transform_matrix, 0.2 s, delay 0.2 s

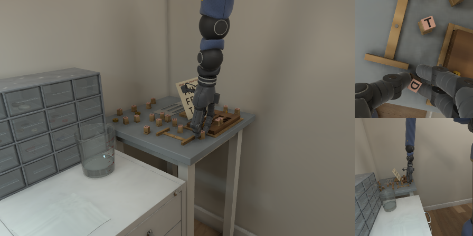R 63 -849 34, 3 -17 -98, -75 -65 9, 7, tips 0 -15 176, 15 12 177, -15 16 179. Base. Camera 445 -89 409, -34 -87 -36, -93 37 -1
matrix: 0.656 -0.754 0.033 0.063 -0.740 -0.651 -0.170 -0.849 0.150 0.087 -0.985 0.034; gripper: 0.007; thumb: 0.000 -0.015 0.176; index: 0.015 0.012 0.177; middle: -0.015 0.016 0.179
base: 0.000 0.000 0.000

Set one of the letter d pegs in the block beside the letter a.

matrix: 0.639 -0.768 0.030 0.060 -0.755 -0.635 -0.163 -0.851 0.145 0.081 -0.986 0.048; gripper: 0.000; thumb: 0.000 -0.001 0.169; index: 0.015 0.002 0.172; middle: -0.015 -0.001 0.172
